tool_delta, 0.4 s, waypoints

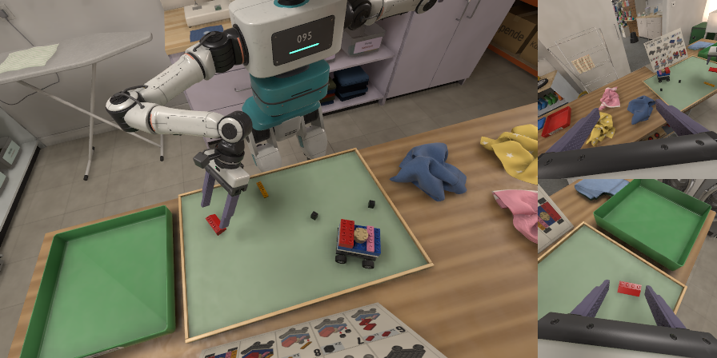R -204 592 331, -37 86 -34, -67 0 75, 81. L 483 265 745, 0 55 -84, -99 13 8, 128. Base. Camera 674, -8 80 59, 100 9 0

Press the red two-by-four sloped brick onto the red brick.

R499509517496500505500 B500500500
